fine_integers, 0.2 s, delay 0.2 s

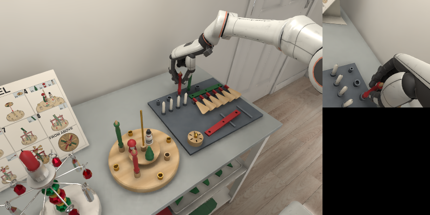R 768 -70 114, 0 0 -100, 87 50 0, 4, tips 21 54 176, 34 81 178, 9 77 177, -14 58 84, -30 58 76. Base. Camera 188 417 644, 61 -40 -68, -55 -84 1
76846,-6974,11363,-15690,-27188,-12,388,2114,5366,17612,3438,8087,17787,854,7681,17718,-1352,5760,8380,-3019,5765,7555,0,0,0

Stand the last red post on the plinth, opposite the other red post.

76772,-6692,16286,-15696,-27193,-16,0,2220,6164,17348,3312,7563,17604,833,7430,17567,-1453,5852,8046,-3037,5897,7281,0,-1,-2
